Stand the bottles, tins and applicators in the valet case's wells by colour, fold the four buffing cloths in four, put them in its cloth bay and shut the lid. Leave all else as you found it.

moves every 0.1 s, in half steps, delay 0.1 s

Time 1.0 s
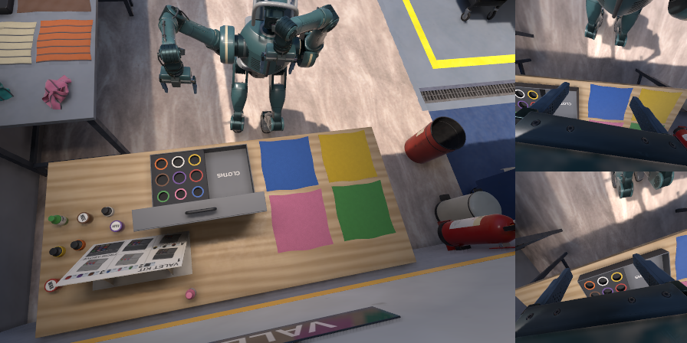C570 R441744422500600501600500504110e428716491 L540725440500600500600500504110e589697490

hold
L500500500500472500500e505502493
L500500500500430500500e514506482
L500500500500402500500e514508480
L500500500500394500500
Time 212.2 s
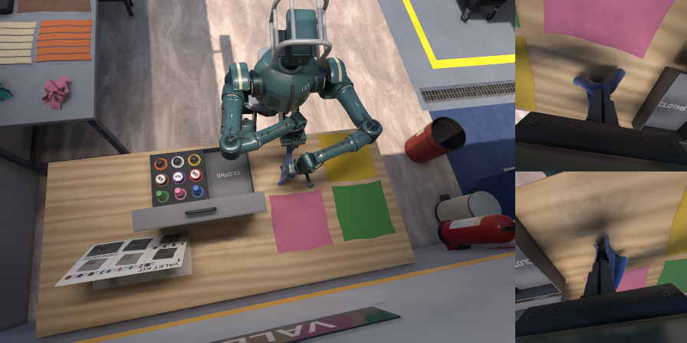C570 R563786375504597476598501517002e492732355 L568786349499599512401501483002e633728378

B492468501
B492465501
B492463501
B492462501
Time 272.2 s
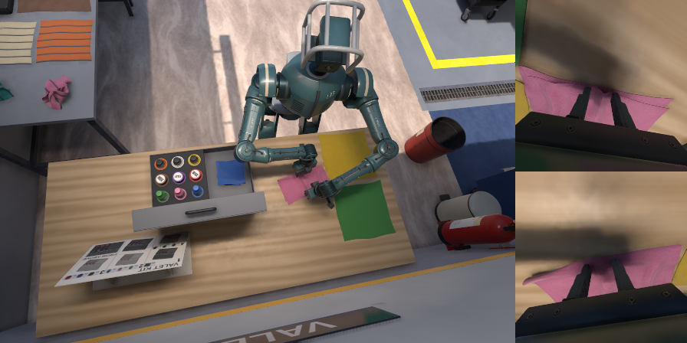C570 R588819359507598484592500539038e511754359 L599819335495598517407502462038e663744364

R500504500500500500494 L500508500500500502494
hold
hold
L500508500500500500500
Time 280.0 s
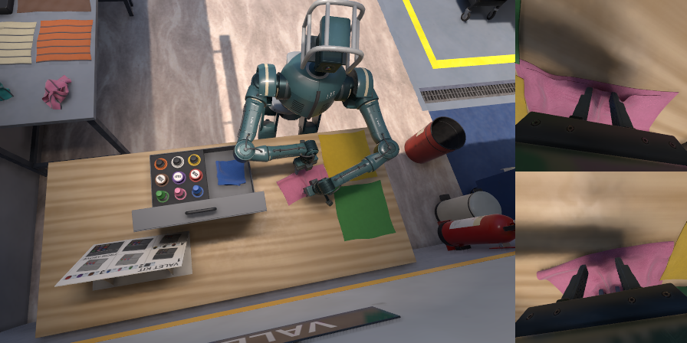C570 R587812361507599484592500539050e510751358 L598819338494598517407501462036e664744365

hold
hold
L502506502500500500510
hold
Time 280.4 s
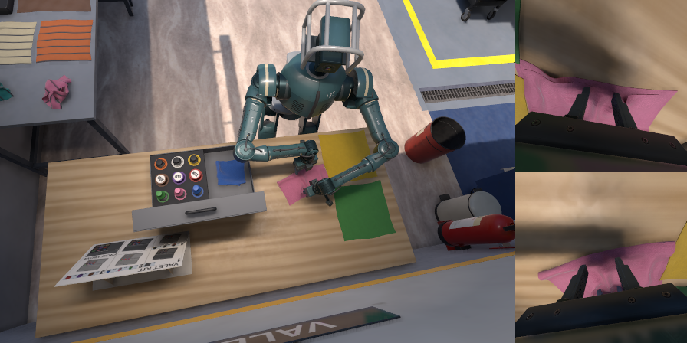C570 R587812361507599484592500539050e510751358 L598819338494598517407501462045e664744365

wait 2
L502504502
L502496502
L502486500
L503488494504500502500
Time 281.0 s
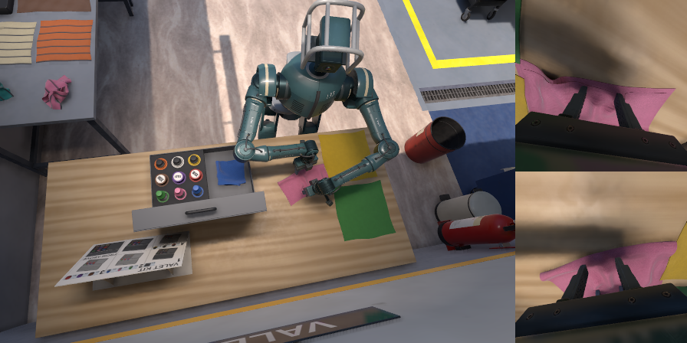C570 R587812361507599484592500539050e510751358 L598819338494598517407501462050e664744365

L505494489508500503500
L507502489509500505500
L505502491506500503500
L503502496504500502500
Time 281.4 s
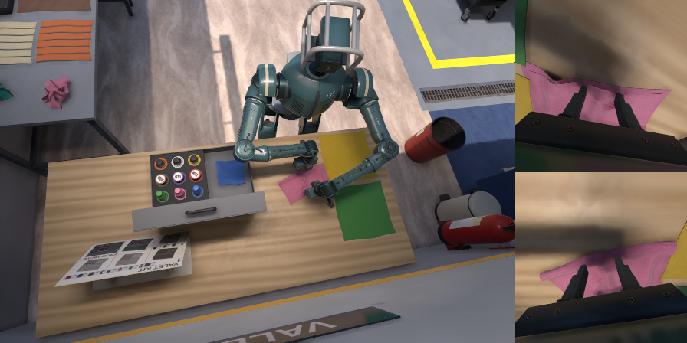C570 R587812361507599484592500539050e510751358 L599818336492597522407501462050e664745365

hold
hold
hold
R502514502500498500500e502500500 L504506502500498500500e504494500
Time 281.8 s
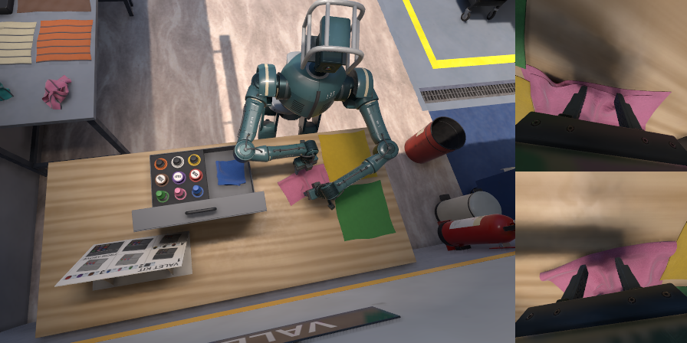C570 R587812361507599484592500539050e510751358 L599818336492597524407501462050e663745365

R504528502500496500500 L508510503500496500500
R506530501500496500500 L510510503500496500500
R504526502500496500500 L510510503500496500500
R504518502 L508508503
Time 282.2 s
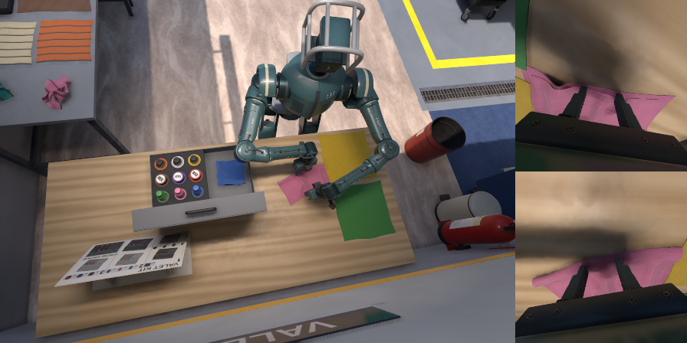C570 R588818361507599484591500542050e511754359 L601819336491597523408501460050e665745365

R502514502 L506508503
hold
hold
R502506502502500500494 L504508502500498500494
R504504503 L508508503
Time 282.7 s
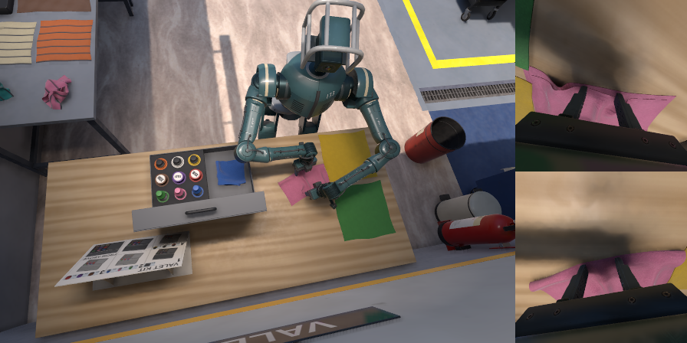C570 R589819361507598484591500542050e511754359 L601819337491597523409501459050e666745365

R506504503500500500493 L509508505
R506504503500500500493 L508508503500502500493
R506504503 L509508505
R506504503500500500493 L506508503500500500493
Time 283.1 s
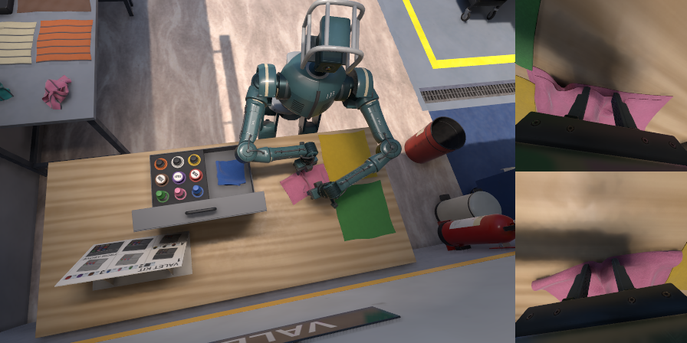C570 R590819362508598484591500542037e512755359 L603819337491597523409501459037e667745366

R508504503 L508508503
R506504503500500500493 L506508503500500502493
R506504503 L509508505
R506504503502500500493 L506508503500500500493
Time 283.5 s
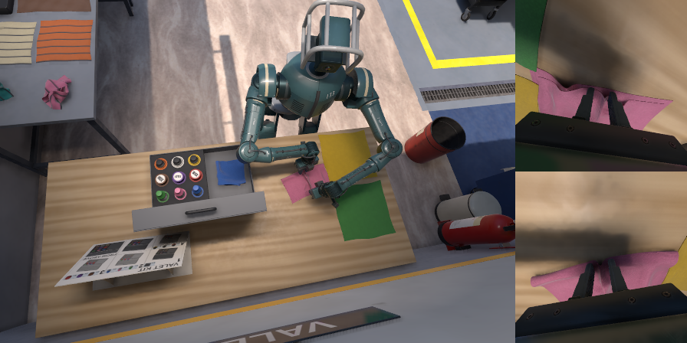C570 R591819362508598484591500542023e514755358 L604819338491597523409501459023e669745366

R506504503 L508508503
R506504503500500502494 L508508503500500500493
R509504505 L511508505
R511504507500500500496 L511508505500500500497
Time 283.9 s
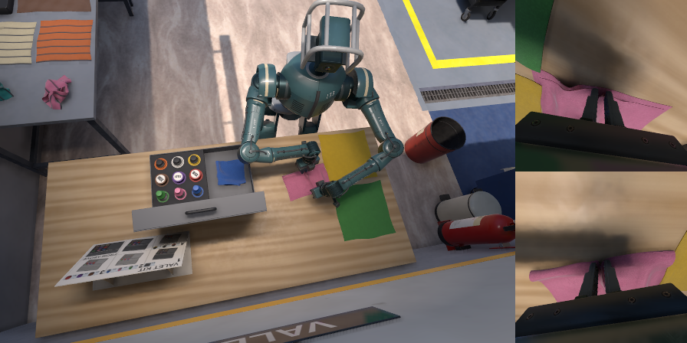C570 R593819363507598484591500542011e516755358 L606819339491597523409501459010e670745367

L509508505502500500500
R502504502502500500497 L506508503502500500497
hold
hold
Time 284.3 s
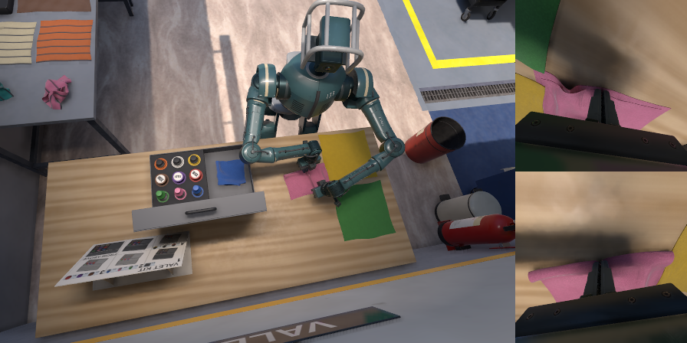C570 R594819364507598484591500542002e517755358 L607819339491597523409501459003e671745367

hold
L502508500500500500497
R500504502500500500504 L502506500
L502502502
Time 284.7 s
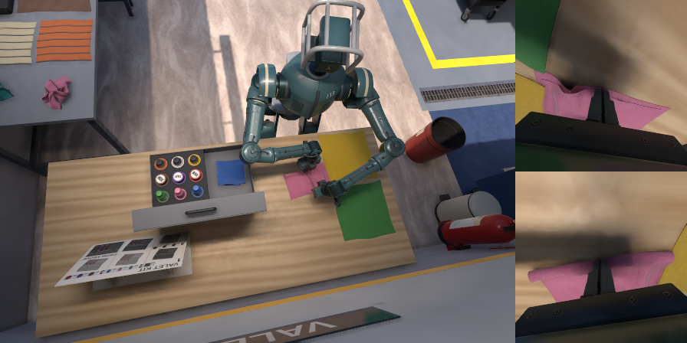C570 R594819364508598484591500542002e517755358 L607819339491597523409501459002e671745367

L502502502500500500512
L502502500
hold
hold
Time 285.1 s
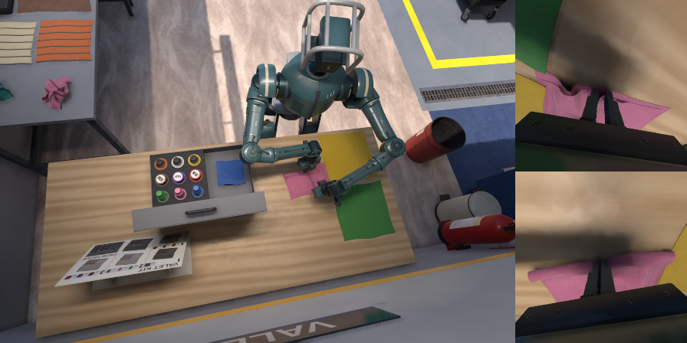C570 R594819364508598484591500542002e517755358 L607819339491597523409501459014e672745368

L500502500500500500509
hold
hold
hold
L500502500500500500509
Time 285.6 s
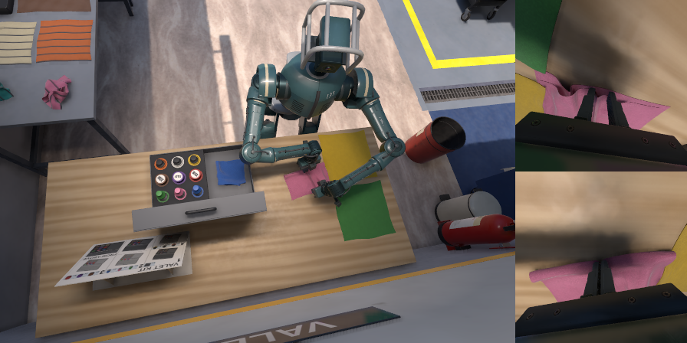C570 R594819364508598484591500542002e517755358 L607819339491597523409501459023e671745368

hold
hold
hold
L502502500500500500509
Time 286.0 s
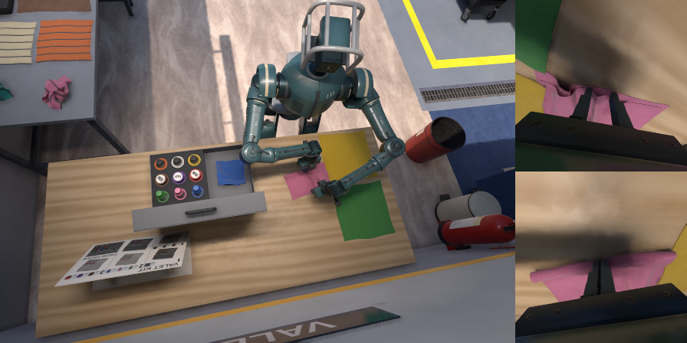C570 R594819364508598484591500542002e517755358 L607819339491597523409501459032e671745367

hold
hold
hold
L500502500500500500509
hold
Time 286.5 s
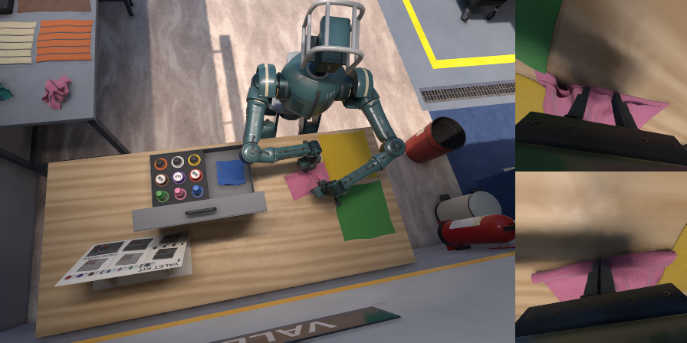C570 R594819364508598484591500542002e517755358 L607819339491597523409501459045e672745368

hold
hold
L498498500498502498500
L494492499491502493500
L494494499489502493500
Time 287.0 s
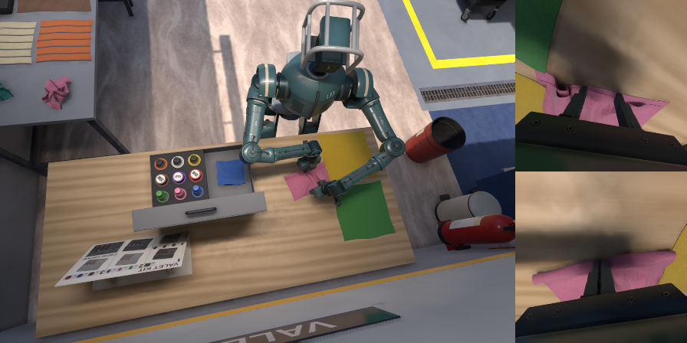C570 R594819364508598484591500542002e517755358 L607819339492597522409502459050e671744367

L496504498
L498514498498500498500
L500514498
L500512500500500500500
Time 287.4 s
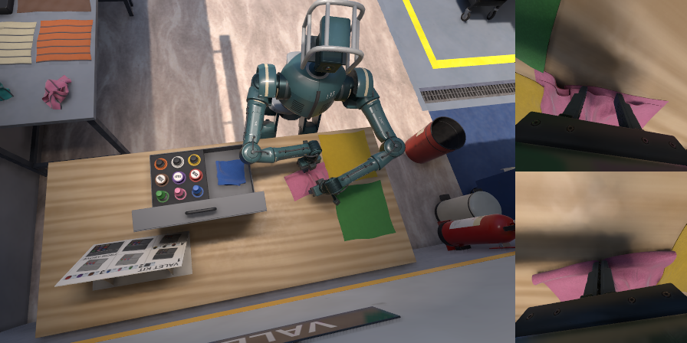C570 R594819364508598484591500542002e517755358 L606820339495598517408502460050e670744367

hold
hold
hold
L500500500
L502488502
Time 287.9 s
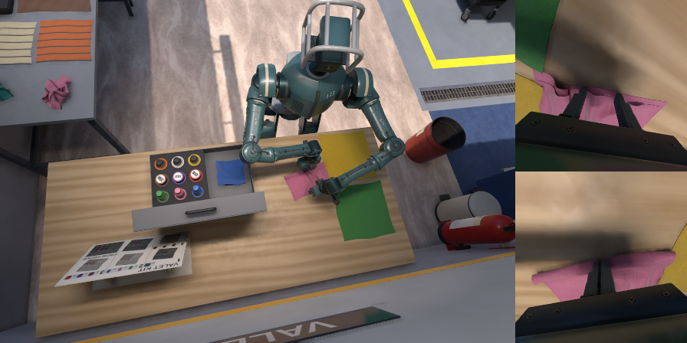C570 R594819364508598484591500542002e517755358 L606820339495598517408502460050e670744367

L511488507500496500500e513486505
L517494510500492500500
L515506508
L506514503
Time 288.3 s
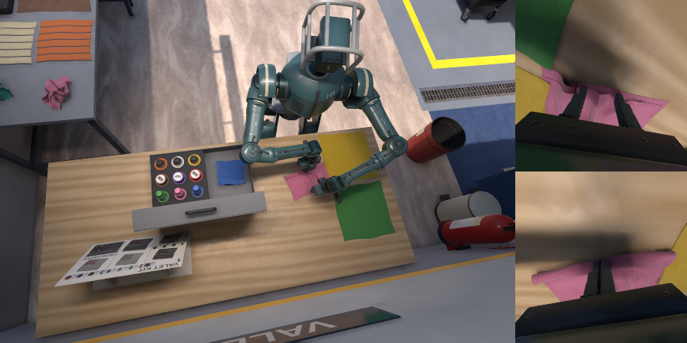C570 R594819364508598484591500542002e517755358 L608818341494598517410502457050e673742368

L500516500
L500514500
L500512500
L500512500500500500494
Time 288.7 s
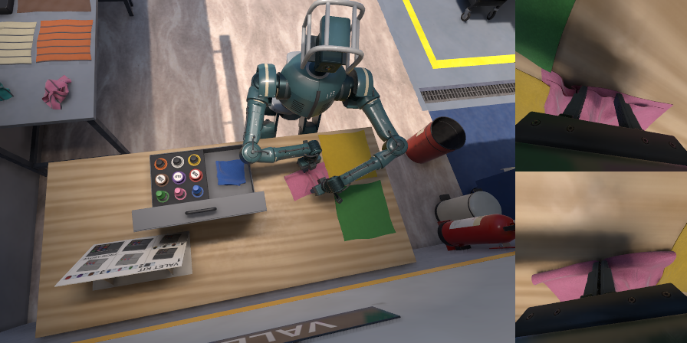C570 R594819364508598484591500542002e517755358 L608820341494598517410502457050e673743368

hold
hold
hold
L502512502502500500494
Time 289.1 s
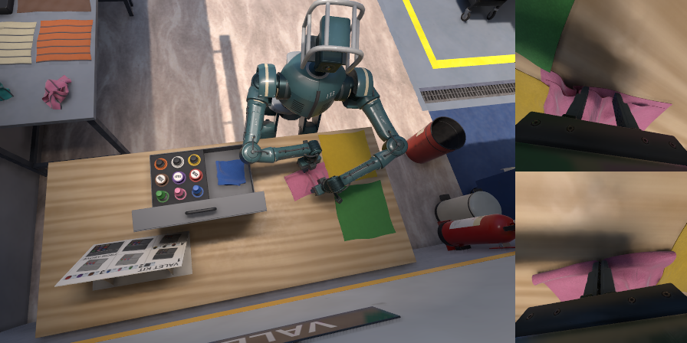C570 R594819364508598484591500542002e517755358 L608820341494598517410502457044e673743368

hold
hold
hold
L502512502502500500493
hold
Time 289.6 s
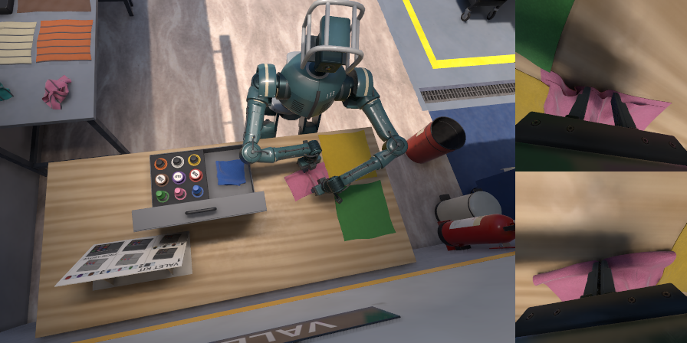C570 R594819364508598484591500542002e517755358 L608820341494598517410502457034e673743368

hold
hold
L502512502500500500494
hold
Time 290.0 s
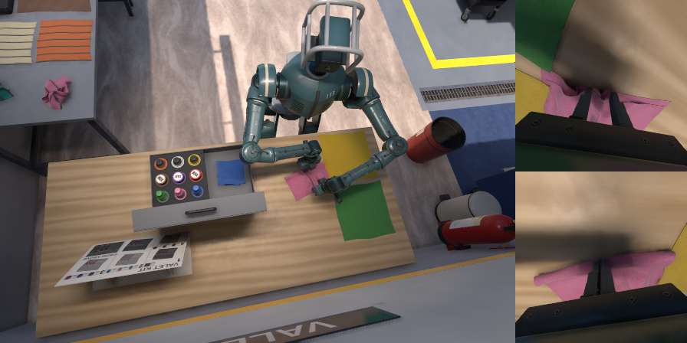C570 R594819364508598484591500542002e517755358 L608820341494598517410502457027e673743368

hold
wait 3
L502510500502500498493
hold
L502510500500500500500
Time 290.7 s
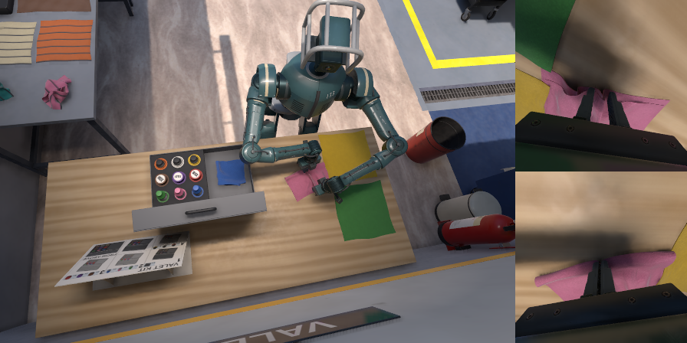C570 R594819364508598484591500542002e517755358 L608820340494598517410503456020e673743368

L502510502500500500494
hold
L500510500
hold
L500510500500500500495
